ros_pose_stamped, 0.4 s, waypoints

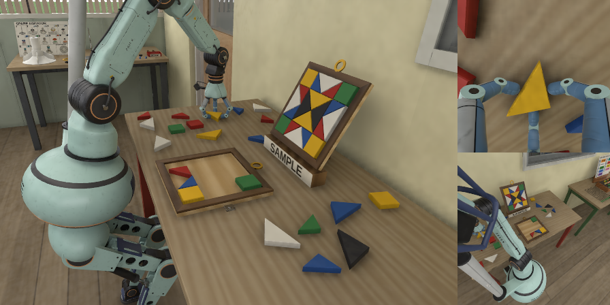R 419 173 824, 0 1 -100, 98 20 0, 49, tips 0 -33 134, 28 16 134, -28 16 134. Base. Camera -36 -1009 1323, 36 81 -47, 92 -39 2
pose: {position: {x: 0.4192, y: 0.1728, z: 0.8241}, orientation: {x: -0.633, y: -0.774, z: -0.003, w: 0.002}}
gripper: {position: 0.0492}
thumb: {thumb_x: 0.0000, thumb_y: -0.0325, thumb_z: 0.1337}
index: {index_x: 0.0282, index_y: 0.0164, index_z: 0.1336}
middle: {middle_x: -0.0284, middle_y: 0.0162, middle_z: 0.1335}
base: {forward: 0.0000, left: 0.0000, turn_left: 0.000}

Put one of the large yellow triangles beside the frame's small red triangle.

pose: {position: {x: 0.4191, y: 0.1728, z: 0.8241}, orientation: {x: -0.633, y: -0.774, z: -0.003, w: 0.002}}
gripper: {position: 0.0407}
thumb: {thumb_x: 0.0000, thumb_y: -0.0299, thumb_z: 0.1329}
index: {index_x: 0.0242, index_y: 0.0143, index_z: 0.1326}
middle: {middle_x: -0.0244, middle_y: 0.0142, middle_z: 0.1325}
base: {forward: -0.0006, left: 0.0001, turn_left: 0.000}
